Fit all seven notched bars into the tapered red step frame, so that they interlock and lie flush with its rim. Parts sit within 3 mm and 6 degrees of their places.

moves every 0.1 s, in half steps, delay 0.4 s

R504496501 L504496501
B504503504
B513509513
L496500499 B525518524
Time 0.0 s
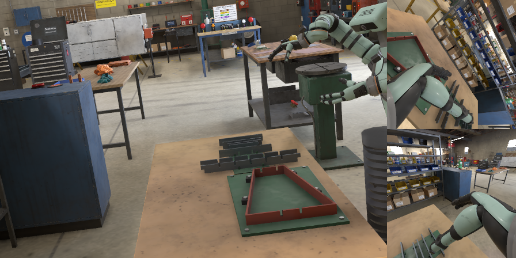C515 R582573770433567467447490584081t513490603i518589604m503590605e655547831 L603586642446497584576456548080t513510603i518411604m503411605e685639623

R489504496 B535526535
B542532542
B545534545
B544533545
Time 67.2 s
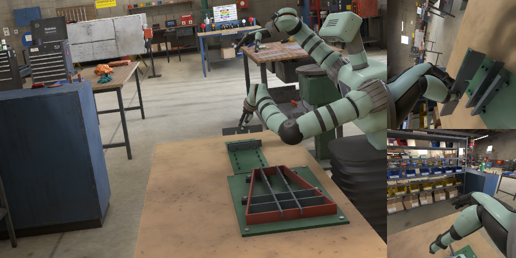C515 R547556742443567452429490570081t513490603i518589604m503590605e610543816 L535639751455589500502500400001t513467604i519454606m504453605e573624663

L514498393
L513498395
L513496395500500500500
L514496393
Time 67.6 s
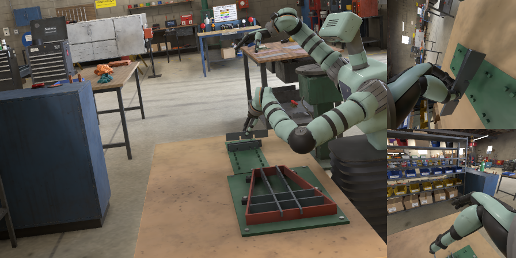C515 R547556742443567452429490570081t513490603i518589604m503590605e610543816 L538639728455589500502501400001t513467604i519454606m504453605e578626641

L514498393
L511498394e569492433
L511498394
L513498395
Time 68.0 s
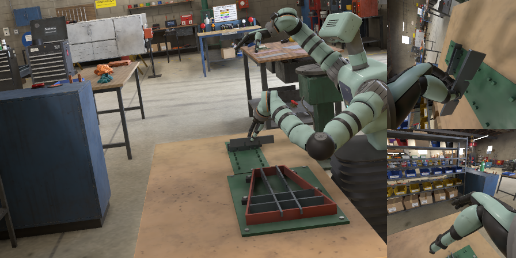C515 R547556742443567452429490570081t513490603i518589604m503590605e610543816 L540639705455589500501501400001t513467604i519454606m504453605e589626621

L513498395500498498500
L511498394e570486460
L512498392e565490469
L514496393
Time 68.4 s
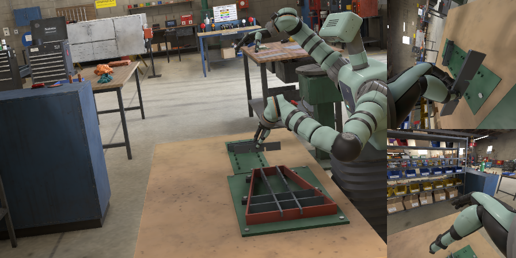C515 R547556741443567452429490570081t513490603i518589604m503590605e610543816 L543639681454589501501502400001t513467604i519454606m504453605e605623606

L513496395498500500500
L513498395
L513498395
L513498395
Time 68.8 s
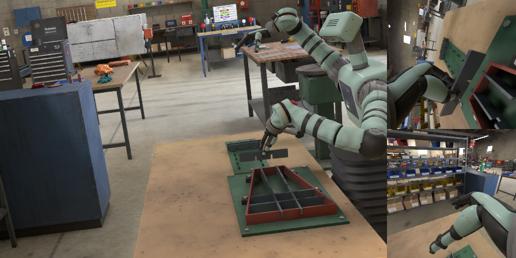C515 R547556741443567452429490570081t513490603i518589604m503590605e610543816 L545639658455589501502503400001t513467604i519454606m504453605e621620596

L512502401
L511508408
L510514433
L508516457500500500500
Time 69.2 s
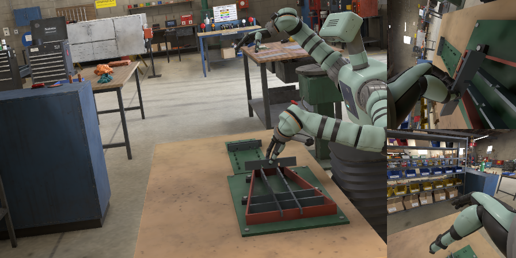C515 R547556741443567452429490570081t513490603i518589604m503590605e610543816 L548639635455589502501503400001t513467604i519454606m504453605e632618593

L506510479
hold
hold
hold
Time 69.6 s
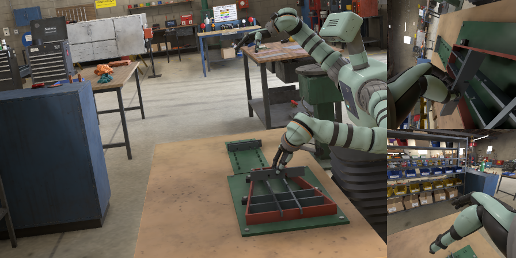C515 R547556741443567452429490570081t513490603i518589604m503590605e610543816 L549641617455589502501503400001t513467604i519454606m504453605e637619592

Lt501484494i498513495
hold
L501494504
hold
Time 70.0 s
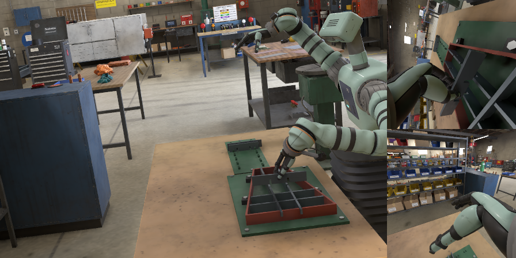C515 R547556741443567452429490570081t513490603i518589604m503590605e610543816 L550643613455589502501503400001t513467604i519454606m504453605e638620592

hold
hold
L504500503500498498500
L503506505501496494500
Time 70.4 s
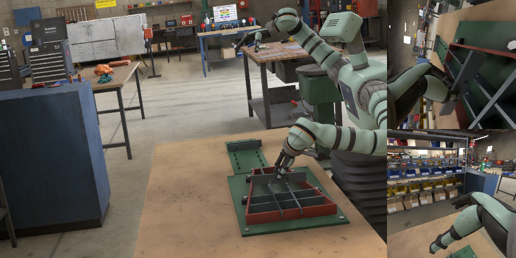C515 R547556741443567452429490570081t513490603i518589604m503590605e610543816 L550643613455589502501503400001t512467604i518454606m504453605e637620592

L501510506501496494500
L501510506501496494500
L501508504
L502508502
L504512503
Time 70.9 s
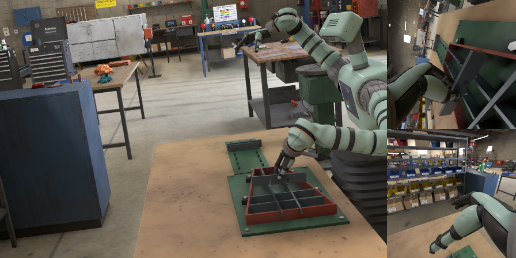C515 R547556741443567452429490570081t513490603i518589604m503590605e610543816 L550644613457590502503503400001t512467605i518454606m504453605e637620592

L503514505
L502510509
L502504511
L504498513
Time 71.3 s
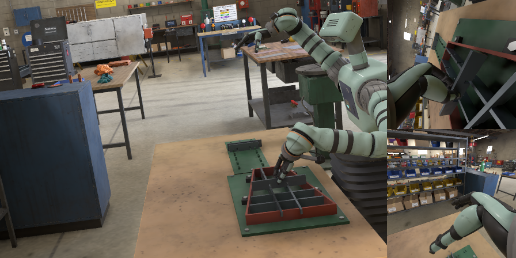C515 R547556741443567452429490570081t513490603i518589604m503590605e610543816 L549648614459591501505504400001t512467605i518454606m504453605e637621592

L504498513
L502502509
L501504504
L504506503
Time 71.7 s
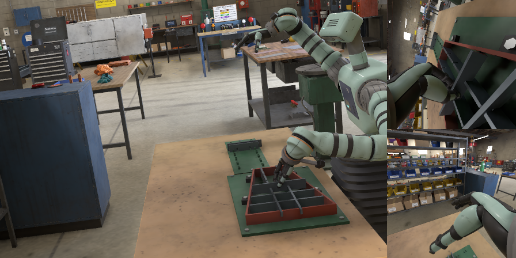C515 R547556741443567452429490570081t513490603i518589604m503590605e610543816 L549651615459591501505504400001t512467605i518454606m504453605e637623593

L504506503
L504506503t503483493m500505498
L502504502
hold
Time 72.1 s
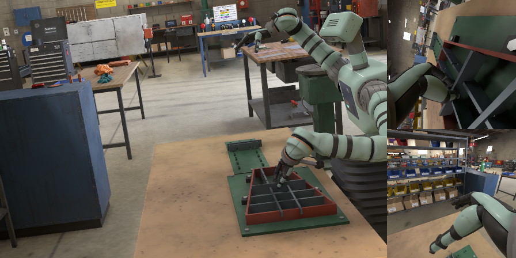C515 R547556741443567452429490570081t513490603i518589604m503590605e610543816 L549652616459591501505503400001t512468605i518455606m504453605e637624593

hold
L504496503t502487495i499509496m500504498
Lt501496499i500503499m500501500
Lt500501500i500499500m500499500
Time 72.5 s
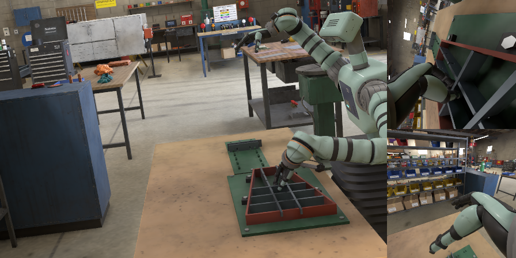C515 R547556741443567452429490570081t513490603i518589604m503590605e610543816 L550655616459591501505504400001t512468605i518455606m503453605e637626593

Lt500501500i500499500m500498500
Lt500501500i500498500m500498500
Lt500502500i500497500m500497500
Lt501504500i500494500m500495500
Lm500497500
hold
Lt500501499
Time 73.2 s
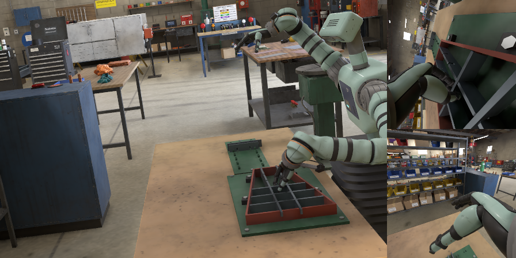C515 R547556741443567452429490570081t513490603i518589604m503590605e610543816 L550655616459591501505504400006t512470605i518453606m503451605e637626593

L502494502i500500499
L502478502
L501458504
L500440522498500500500
L500436545496500501500
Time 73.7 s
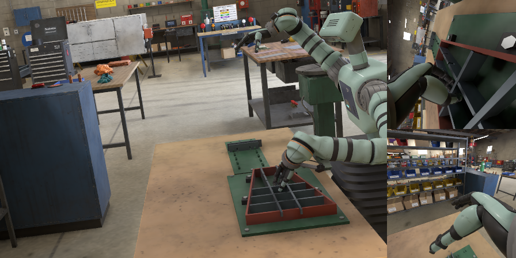C515 R547556741443567452429490570081t513490603i518589604m503590605e610543816 L550655616459591501505504400014t513474605i518447606m503448605e637626593

L496458575496500501500
L494484599494502501500
L492494608494502501500
L492496610494500501500e449500513
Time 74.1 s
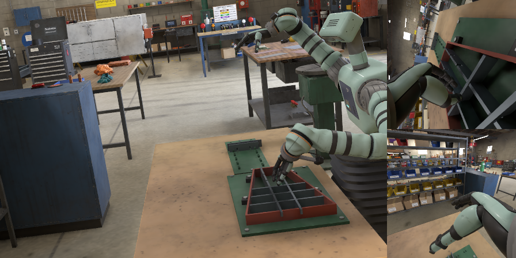C515 R547556741443567452429490570081t513490603i518589604m503590605e610543816 L549647618459591501505503400014t513474604i518448605m503448605e636621592

L492496612494502501500e440504517
L493496613494502501500t500499500e433508524
L493496613493502503500t500497500i500501500m500501500e425512533
L492496610493502503500t500499500m500500501e419516542
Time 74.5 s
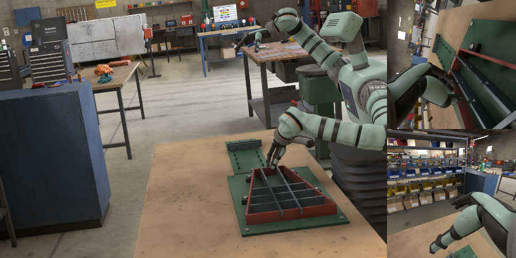C515 R547556741443567452429490570081t513490603i518589604m503590605e610543816 L548642637459591496504498400014t513474604i518448605m503448605e630617593

L492496610494502501500t500496499i500502499m500502499e415518551
L491496612494502501500t500501500i500500501m501500500e411514561
L493496615493502503500m500499500e412514569
L493496613493502503500t500502501i500499501m500499501e416514578
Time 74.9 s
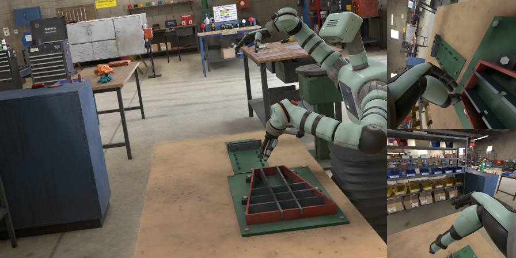C515 R547556741443567452429490570081t513490603i518589604m503590605e610543816 L546642658459591491504492400013t513474604i518448605m503448605e616617598

L493496613494502501500e421508587
L493496613494502501500e428502592
L493496613493500503500e433498598
L494496611493500503500e442496603
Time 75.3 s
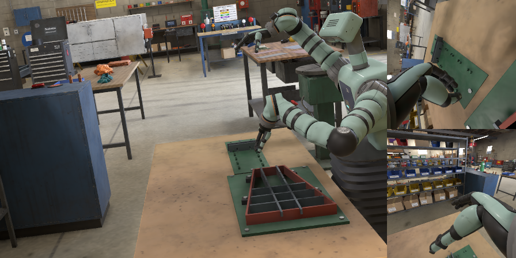C515 R547556741443567452429490570081t513490603i518589604m503590605e610543815 L543642685458590486503486401011t513472604i518448606m504448605e597620610

L492498610494502501500e450494607
L491496612494502501500e459490610
L494498611491502502500e469488612
L494498611493502503500e477488612
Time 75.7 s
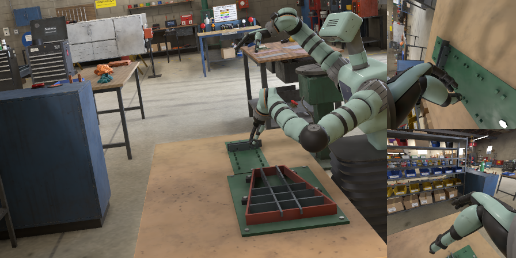C515 R547556742443567452429490570081t513490603i518589604m503590605e610543816 L541642705458589482503481402013t513473605i518448606m503448606e581620630

L495506605496502501500e488494608
L495514593496502501500
L498518569
L500520545
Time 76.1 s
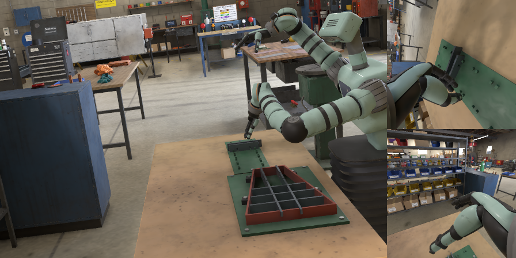C515 R547556742443567452429490570081t513490603i518589604m503590605e610543816 L538642732458587476502474403013t513473605i518448606m503448606e572617653

L502510523
hold
L502498498
L502498498500500502500
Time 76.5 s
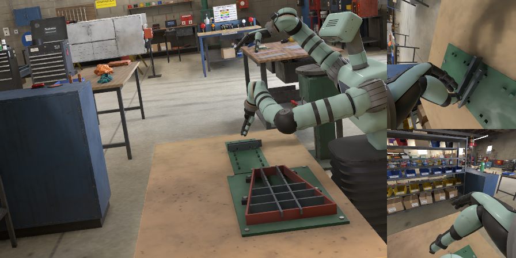C515 R547556742443567452429490570081t513490603i518589604m503590605e610543816 L537645752458586473502470405013t513473605i518448606m503448606e571615673

hold
L502498498
L501508496
L499518496
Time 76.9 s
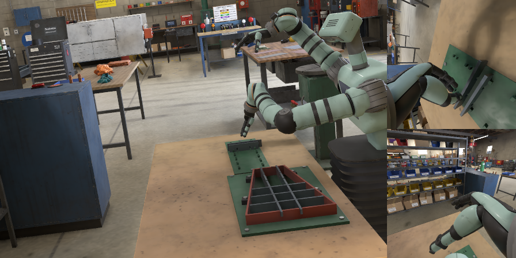C515 R547556742443567452429490570081t513490603i518589604m503590605e610543816 L537647755457586473501471404013t513473605i518448606m503448606e571616676

L499524496
L501528496
L502526498
L502518498
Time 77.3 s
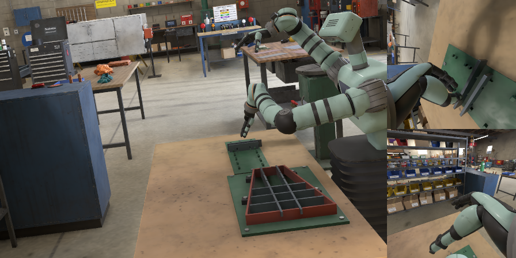C515 R547556742443567452429490570081t513490603i518589604m503590605e610543816 L537648755456586473502470404013t513473605i518448606m503448606e571617676

L502508498
L502500498
hold
Lt500497500i500504500m500504500
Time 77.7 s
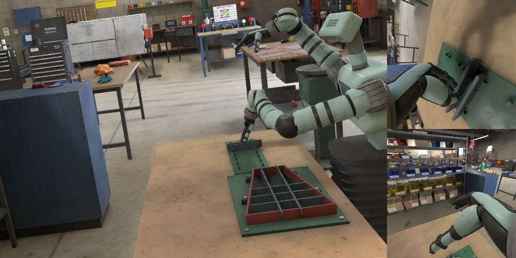C515 R547556742443567452429490570081t513490603i518589604m503590605e610543816 L536654754456586473502471404013t513473605i518448606m503448606e572621675

Lt500495500i500506500m500506500
Lt500495500i500506500m500506500
Lt500495500i500502499m500506499
Lt500497499i500504499m500502499
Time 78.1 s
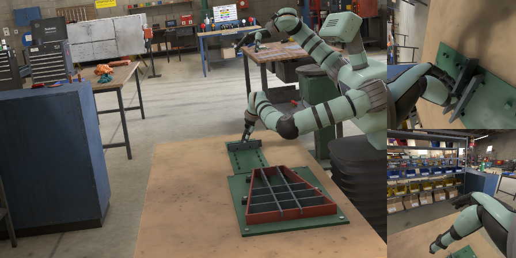C515 R547556742443567452429490570081t513490603i518589604m503590605e610543816 L536656754456586473502471404012t513473605i518448606m503448606e573622675

Lt501491496i500508497m500503498
Lt501485494i499511496m500504497
Lt502484493i499512495m500505497
Lt501485494
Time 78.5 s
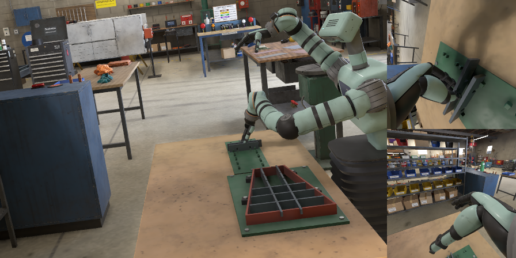C515 R547556742443567452429490570081t513490603i518589604m503590605e610543816 L536656754456586473502471404004t513470605i518452606m503454606e573622675

hold
Lm501506497
hold
hold
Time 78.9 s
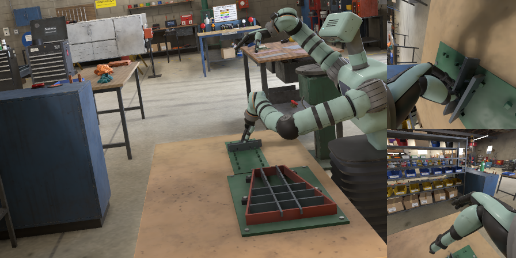C515 R547556742443567452429490570081t513490603i518589604m503590605e610543816 L536656754456586473502471404001t513467604i518454605m503454605e573622675

hold
hold
L503496496
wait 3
L502480498
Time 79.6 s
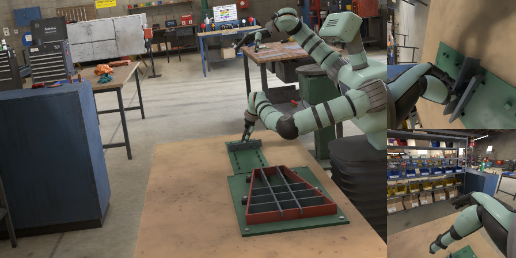C515 R547556742443567452429490570081t513490603i518589604m503590605e610543816 L536656754456586473502471404001t513467604i518454605m504454605e573622675

L502464498
L502448498502500500500
L503434492504500499500
L507434471506500499500
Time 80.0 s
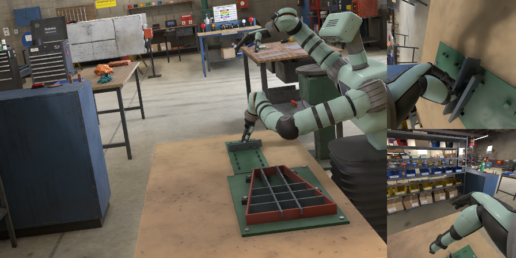C515 R547556742443567452429490570081t513490603i518589604m503590605e610543816 L536656754456586473502470404001t513467604i518454605m504454605e573622675

L508442445506500501500
L509466416504500501500
L511486398504500499500
L512496390506500499500e519522396
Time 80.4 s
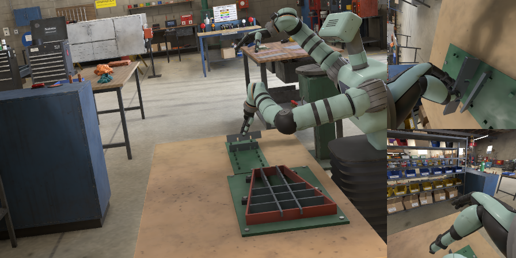C515 R547556742443567452429490570081t513490603i518589604m503590605e610543816 L536644753457587475501473404001t513467604i518454605m504454605e571616674

L514498391e527522397
L514498393504500499500
L514498393504498499500
L514498393504498499500
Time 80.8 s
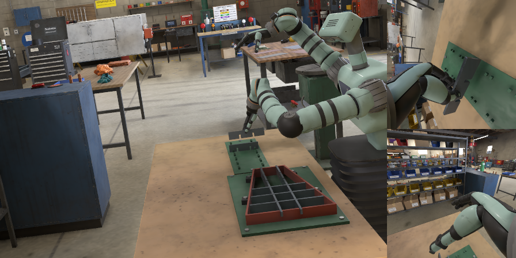C515 R547556742443567452429490570081t513490603i518589604m503590605e610543816 L538638734456587479501477403001t513467604i518454605m504454605e571615657

L514498393504500499500
L512498390502500498500t502486495e562506416
L512498392502500498500
L514498393504500499500
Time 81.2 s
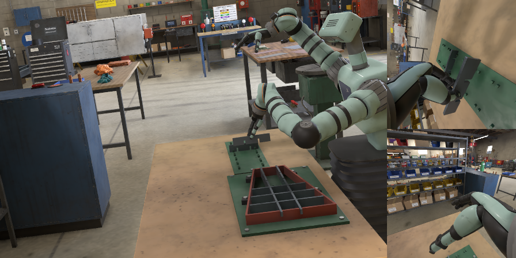C515 R547556742443567452429490570081t513490603i518589604m503590605e610543816 L541638711456588483502482402001t513467604i518454605m504454605e579618634

L514498393504500499500
L514498393504498499500
L513498395504498501500e581488448
L514498393504500501500e579490458
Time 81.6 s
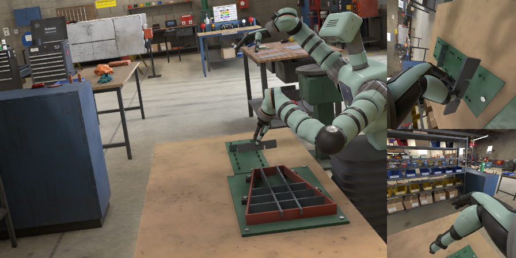C515 R547556741443567452429490570081t513490603i518589604m503590605e610543816 L543638688456589486501485401001t513467604i518454605m504454605e593619614

L512498392504500499500
L512496392
L513498395502500500500
L515504399504498501500
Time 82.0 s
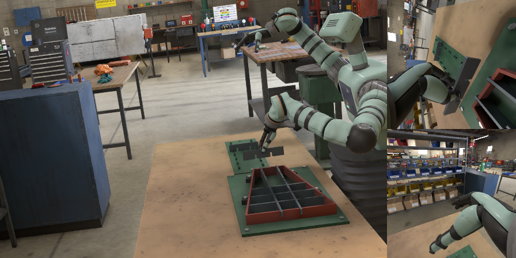C515 R547556741443567452429490570081t513490603i518589604m503590605e610543816 L546638664456589490502489401001t513467604i518454605m504454605e612616600

L513510407504498499500e540520493
L509514430504500499500e525526498
L506518456
L504510480500498498500
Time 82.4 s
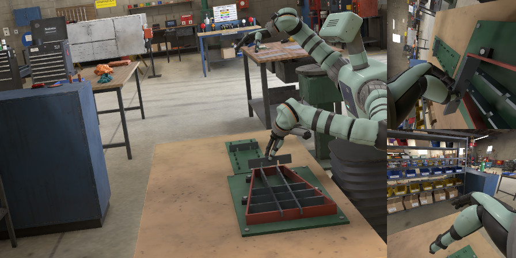C515 R547556741443567452429490570081t513490603i518589604m503590605e610543816 L548639641456589494501493400001t513467604i518454605m504454605e628614593

L503500494
L504496501
hold
hold
